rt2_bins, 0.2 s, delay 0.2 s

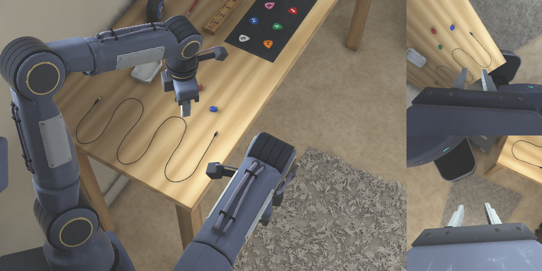R 413 109 232, -12 4 -99, 31 95 0, 49. L 345 435 190, -5 0 -100, 3 -100 0, 34. Camera 250 -393 1334, 9 54 -84, 97 -23 -4

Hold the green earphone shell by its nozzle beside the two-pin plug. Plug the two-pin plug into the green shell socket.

0 119 160 111 139 144 86 226 130 143 116 126 136 131 230
